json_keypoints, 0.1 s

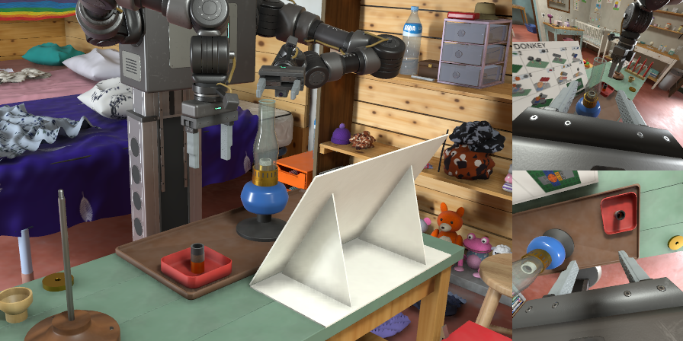R 593 -258 217, 0 0 -100, 18 -98 0, 74. L 472 -4 304, 69 -70 -21, -71 -70 0, 70. Camera 1628 -883 592, -77 55 -32, 58 82 2
{"right": {"points": [592.6, -258.8, 336.6, 584.3, -212.0, 216.7, 600.9, -305.0, 216.5]}, "left": {"points": [389.9, 79.8, 328.7, 440.1, -35.4, 303.7, 504.5, 28.0, 303.8]}}

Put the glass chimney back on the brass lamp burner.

{"done": true}
